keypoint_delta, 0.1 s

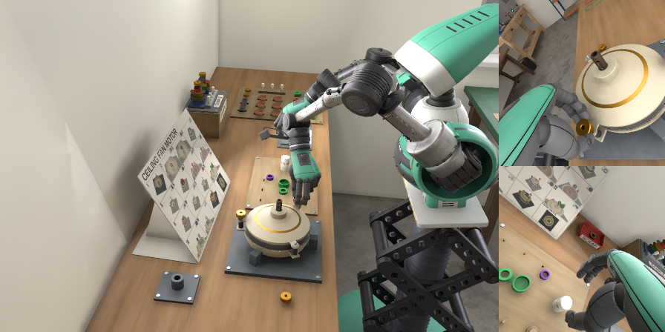R 167 775 1482, 0 100 -1, -100 0 10, 51, tips 15 14 124, 23 80 125, 6 80 125, -10 40 66, -22 39 60. L 165 820 1177, -1 100 -2, -25 1 97, 19, tips 16 -30 124, 24 -63 125, 6 -65 125, -10 -43 56, -22 -42 51. Base. Camera 926, 2 52 85, 100 -3 0

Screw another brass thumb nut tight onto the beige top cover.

R500500500496499501505499500t500501500i500500500m500499500r500500500l500500500 L503500501505500487493501514t499486496i499505498m500509496r500500499l501501500 B500500500
